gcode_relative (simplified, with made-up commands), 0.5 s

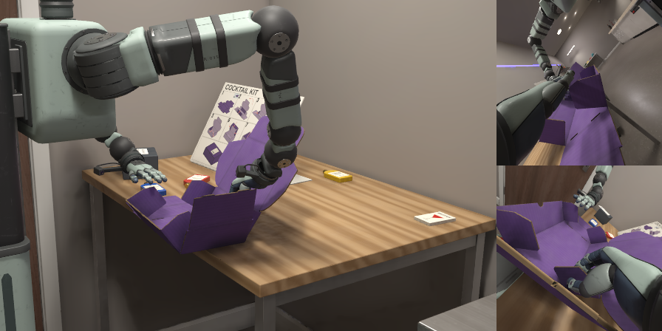R 398 -120 831, -21 7 -97, 10 99 5, 14, tips 13 28 103, 17 53 105, 3 56 105, -11 57 102. L 305 167 809, -1 -55 -83, 1 83 -55, 25, tips 47 -87 62, 23 -120 81, 3 -129 85, -15 -121 82. Base. Camera -357 -1296 1307, 54 81 -25, 83 -55 1

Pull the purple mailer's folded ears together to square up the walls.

T1 G91 G1 X-0.4 Y0.1 Z0.2 A0.0 B0.0 C0.0 S13.9
T1 M100 (thumb) -0.1 5.0 -0.1
T1 M100 (index) 0.0 -4.7 -0.1
T1 M100 (middle) 0.0 -5.0 -1.0
T1 M100 (ring) 0.0 -4.9 0.0
T2 G91 G1 X-4.6 Y-0.6 Z0.9 A0.0 B0.0 C0.0 S24.9
